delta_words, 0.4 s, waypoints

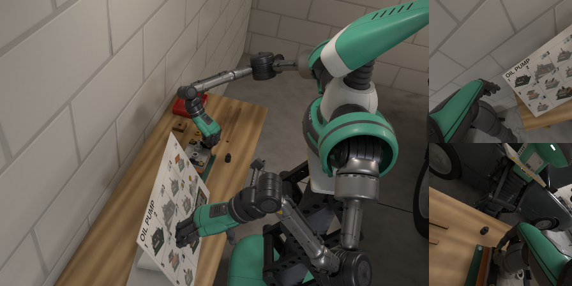R 91 1044 1155, 0 100 0, 86 0 -51, 1, tips 16 35 124, 16 59 124, 7 44 72, -10 40 64, -22 39 58. L 68 790 554, 0 100 0, 100 0 -9, 96, tips 15 12 123, 21 -106 124, 4 -106 125, -13 -107 122, -28 -104 102. Base. Camera 1132, 7 67 74, 99 -11 0

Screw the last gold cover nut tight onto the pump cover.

R right 0 cw 49 close 1t500505498i501496499m500500495r500500496l501501497 L right 0
